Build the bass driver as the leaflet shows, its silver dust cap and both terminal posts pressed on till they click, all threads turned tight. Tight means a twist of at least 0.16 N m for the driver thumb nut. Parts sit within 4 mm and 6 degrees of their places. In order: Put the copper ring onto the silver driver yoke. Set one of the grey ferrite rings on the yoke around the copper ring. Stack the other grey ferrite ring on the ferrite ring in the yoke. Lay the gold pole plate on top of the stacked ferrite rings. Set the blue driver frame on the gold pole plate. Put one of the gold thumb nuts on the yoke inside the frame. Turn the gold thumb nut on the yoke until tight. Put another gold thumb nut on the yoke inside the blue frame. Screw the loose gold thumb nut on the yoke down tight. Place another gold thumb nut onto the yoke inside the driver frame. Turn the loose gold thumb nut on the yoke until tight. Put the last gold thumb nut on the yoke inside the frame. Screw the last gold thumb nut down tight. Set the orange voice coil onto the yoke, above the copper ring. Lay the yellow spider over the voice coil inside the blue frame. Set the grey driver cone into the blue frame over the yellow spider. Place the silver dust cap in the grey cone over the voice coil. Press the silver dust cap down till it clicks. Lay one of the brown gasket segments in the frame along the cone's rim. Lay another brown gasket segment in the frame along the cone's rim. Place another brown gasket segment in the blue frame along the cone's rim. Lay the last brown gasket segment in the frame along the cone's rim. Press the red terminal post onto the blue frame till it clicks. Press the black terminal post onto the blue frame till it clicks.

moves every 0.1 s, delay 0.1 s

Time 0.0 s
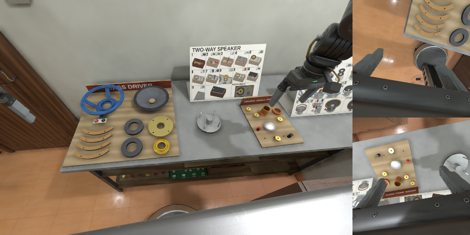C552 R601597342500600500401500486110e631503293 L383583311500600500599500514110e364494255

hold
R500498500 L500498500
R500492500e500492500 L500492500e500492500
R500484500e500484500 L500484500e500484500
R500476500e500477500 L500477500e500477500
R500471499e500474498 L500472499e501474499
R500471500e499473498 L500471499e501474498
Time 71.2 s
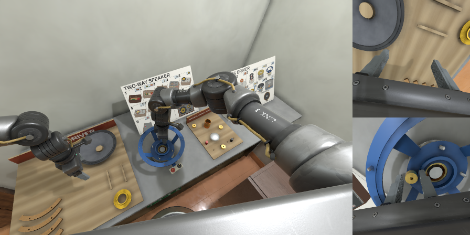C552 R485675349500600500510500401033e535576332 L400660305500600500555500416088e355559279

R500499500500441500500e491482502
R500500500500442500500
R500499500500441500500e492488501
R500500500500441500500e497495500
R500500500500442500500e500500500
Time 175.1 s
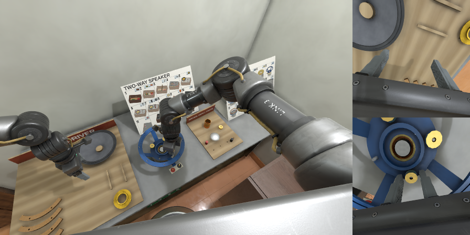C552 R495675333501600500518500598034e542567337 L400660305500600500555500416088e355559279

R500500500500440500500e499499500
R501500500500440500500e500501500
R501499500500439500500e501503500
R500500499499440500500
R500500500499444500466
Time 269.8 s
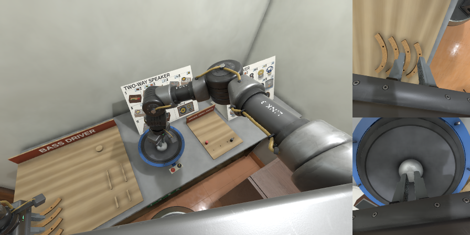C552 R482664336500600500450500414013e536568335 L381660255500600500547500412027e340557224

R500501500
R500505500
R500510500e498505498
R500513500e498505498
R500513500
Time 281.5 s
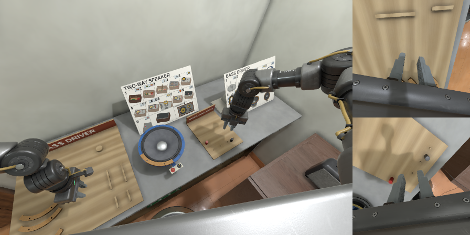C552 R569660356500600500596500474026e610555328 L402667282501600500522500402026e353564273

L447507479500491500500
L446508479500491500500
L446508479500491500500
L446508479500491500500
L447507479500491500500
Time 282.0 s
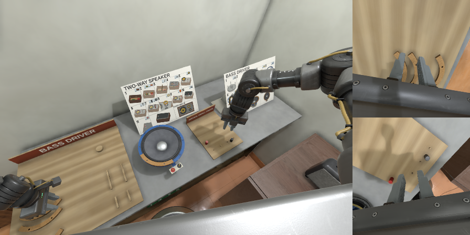C552 R569661356500600500596500474026e610555329 L376671272500600499536499407026e342561242

L451509482500492501500
L459513485500493501500
L471517489500495500500
L484519494500497500500
L494515498
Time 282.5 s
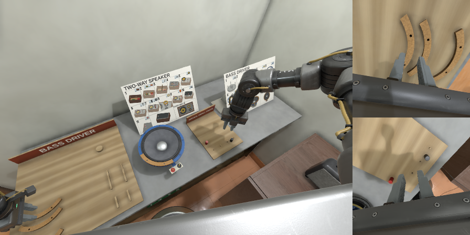C552 R569661356500600500596500474026e610555329 L356677265501600499547499412026e340559228

L499508499
hold
hold
hold
L501508501
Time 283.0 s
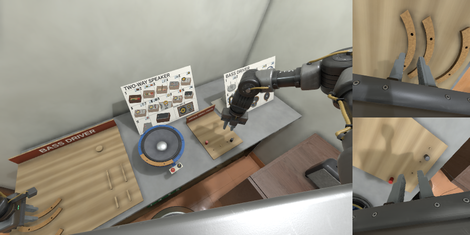C552 R569661356500600500596500474026e609555329 L355680264500600499547499412026e340561230

L501516501
L501520501501500500500
L500517501
L500511500
L500506499500500500487
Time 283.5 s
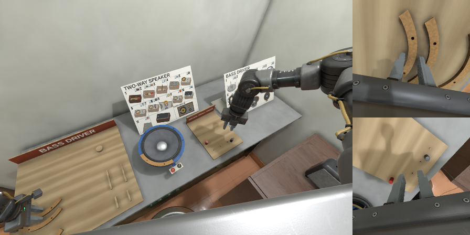C552 R569661356500600500596500474026e610555328 L355687265500600500547500412026e341564233

hold
L500501500
hold
L500500500500500500494
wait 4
L501490501
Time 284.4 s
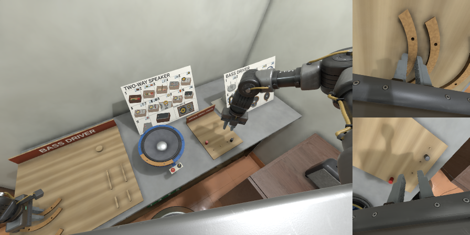C552 R569661356500600500596500474026e609555329 L355688265500600500547500412016e341565234

L504479502500499500500
L514467507500497500500
L527464512500495500500
L541468518500494500500
L549477522499492500500e502501530
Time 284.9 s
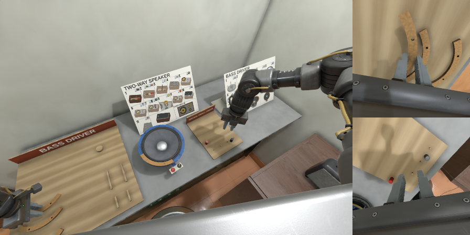C552 R569660356500600500596500474026e610555329 L362675268500600501551500414016e340561231

L553483526499491500500
L554484527500491500500
L554484525500491500500
L554484524500491500500
L554484524500491500500e522506563
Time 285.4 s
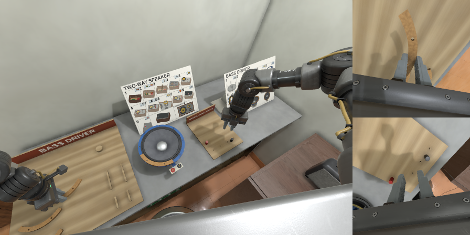C552 R569660356500600500596500474026e610555328 L388666279500600500563500422016e343563249

L555485525500491499500e528502566
L555486526500490499500
L555488525500490500500
L556489524500490500500
L556490525500491500500
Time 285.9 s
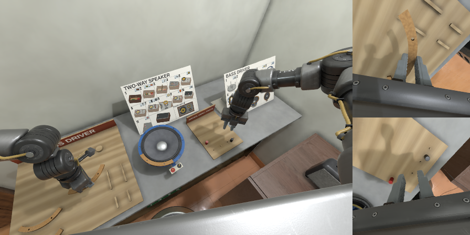C552 R569660356500600500596500474026e610555328 L414660291500600500574500433016e357564280

L556491525500491500500e551496555
L555492525500490499500e554493548
L556493525500490499500e557486545
L556495526500490499500e558487539
L556496526500491500500
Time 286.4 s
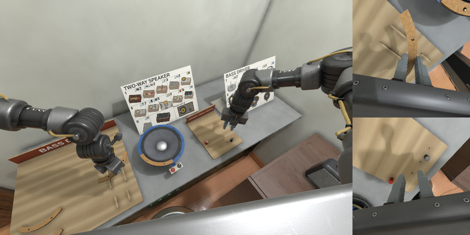C552 R569660356500600500596500474026e610555328 L441656303500600500584500445016e383562306

L555498525500491500500
L556498525500491500500
L556500525500490499500
L555501525500490500500e555501514
L556502526501491500500
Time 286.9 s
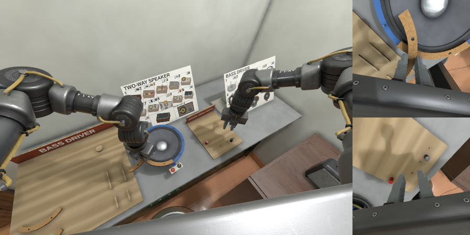C552 R569660356500600500596500474026e609555328 L468655315500600500591500459016e410561318

L556501526501491500500
L556501525501491499500
L554501524500491499500
L549501523500492499500
L539501518501493500500
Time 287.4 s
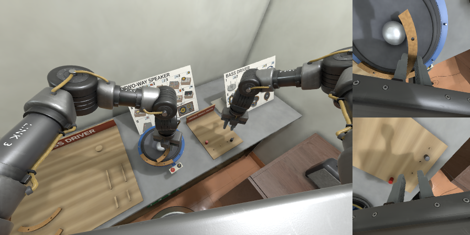C552 R569660356500600500596500474026e609554328 L494656327500600499596500474016e437563321

L527501512501495500500
L513501506e515499498
L504500503e505498499
Le500496500
hold
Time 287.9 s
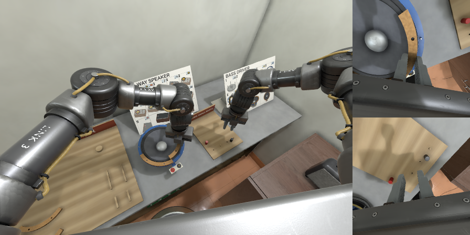C552 R569661356500600500596500474026e609555328 L504657332500600500598500479016e449564320

hold
hold
L505501499
L509502497
L511503496
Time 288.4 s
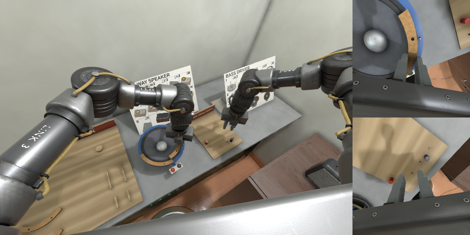C552 R569660356500600500596500474026e609555328 L505657331500600500598500479016e450563320

L510503497
L507504499
L502504500
L499504500
L499505500
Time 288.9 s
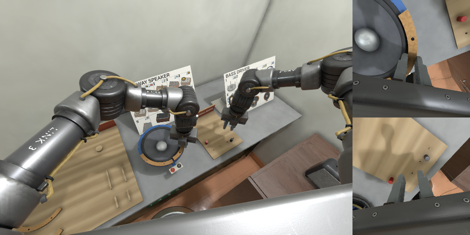C552 R568660356500600500596500474026e609555328 L508658331500600500598500479016e454565319

L500505500
L500505500
L500506500
L500507499
hold
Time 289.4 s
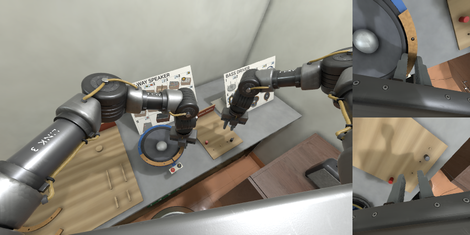C552 R569660356500600500596500474026e609555329 L508661331500600500598500479016e454566319

hold
hold
L500500500500500500510
hold
L500500500
hold
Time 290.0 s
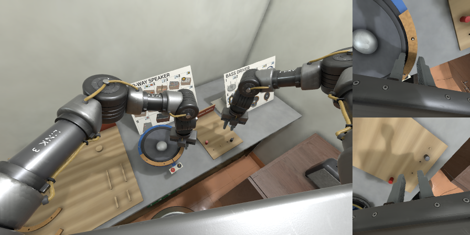C552 R569660356500600500596500474026e609555328 L508662331500600500598500479026e455567318

L500498500
L497490498
L492482496500501500500
L477482488500504500500
L461488480500507501500
L449494474500509500500e450492506
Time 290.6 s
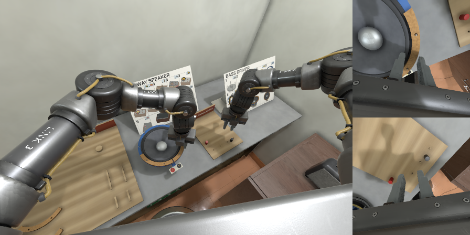C552 R568660356500600500596500474026e609555328 L505657329500600500597500477026e450564320

L445498472500509500500
L444500471499509500500
L445500471499509500500
L446500472500509501500
L446500472500509501500
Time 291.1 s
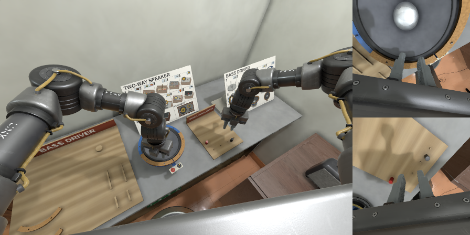C552 R569660356500600500596500474026e610554328 L480655316500600501593500463026e425562321

L446501472499509500500e450497488
L445502471499509500500
L445503471499509500500
L445504471500509501500
L445506472500509501500
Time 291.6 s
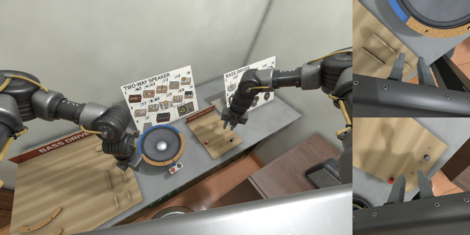C552 R569660356500600500596500474026e610555328 L454656303500600500586500449026e400562315

L446507472500509500500
L446508472499510500500
L446509471499509500500e445503454
L446511472500509501500
L446512472500509501500
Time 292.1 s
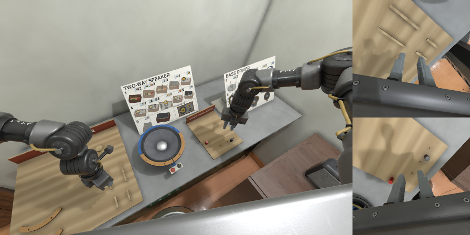C552 R569660356500600500596500474026e610554328 L428659289500600500577500437026e373565297

L447513472500509500500
L447514472500509500500
L446515472500509500500
L447516472500509500500
L448516473500509500500
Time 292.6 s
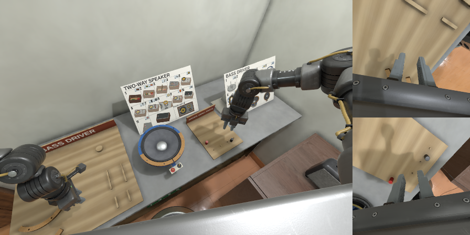C552 R569660356500600500596500474026e610555328 L402666276500600500567500426026e349566265

L448517473500509500500
L448517473500509501500
L448517473500509501500
L450516474500509500500
L453515476500509500500
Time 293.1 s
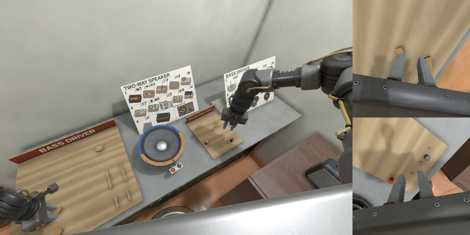C552 R569660356500600500596500474026e610555329 L377674263500600499556500417026e341562234

L463511481501507500500
L474508486501505500500
L487504493
hold
hold
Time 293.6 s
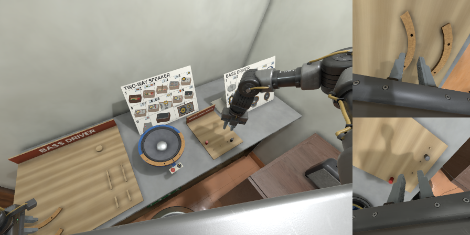C552 R569660356500600500596500474026e610555329 L360679255500600500547500412026e340559223

hold
hold
hold
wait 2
L501508501
L501515502
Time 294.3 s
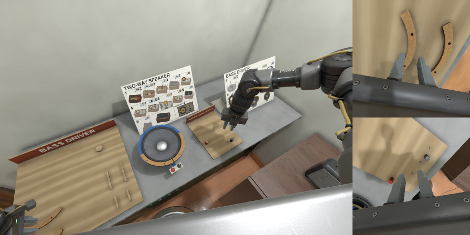C552 R569660356500600500596500474026e610555329 L360680255500600500547500412026e340559223

L501520501
L500518500
L500512500
L500505499500500500486
L500501499
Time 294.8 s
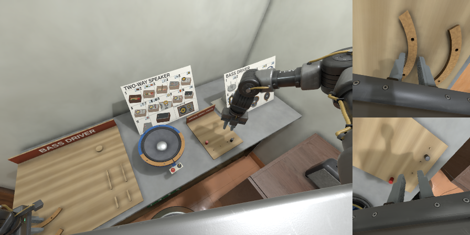C552 R569660356500600500596500474026e610555328 L361687256500600500547500412026e341564229

L500501499
hold
hold
L500501500500500500494
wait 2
L501491501500501500500
L503479503500502500500
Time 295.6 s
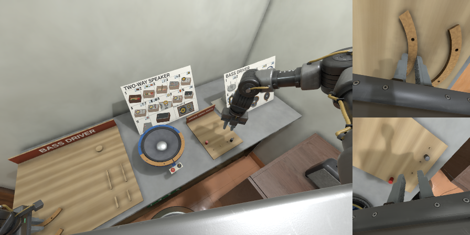C552 R569660356500600500596500474026e609555329 L361687255500600500547500412016e341564229

L510467510500507500500
L520462518500514500500
L532465527499522500500
L539472534499527500500
L543478539499530500500e503507547
